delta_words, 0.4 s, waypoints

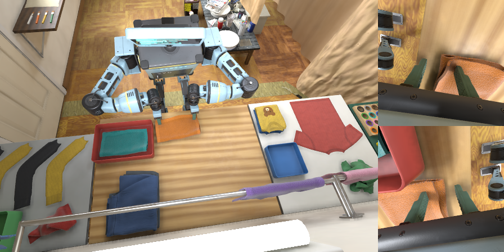R -172 1035 547, 3 99 -15, -17 15 97, 54. L 49 1035 586, 3 99 -14, 18 -14 -97, 55. Base. Camera 1835, 2 90 43, 100 -2 0

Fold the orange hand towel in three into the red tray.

R down 7 near 2 tipnear 2 close 2 L down 6 near 1 tipnear 2 close 3 B500500500
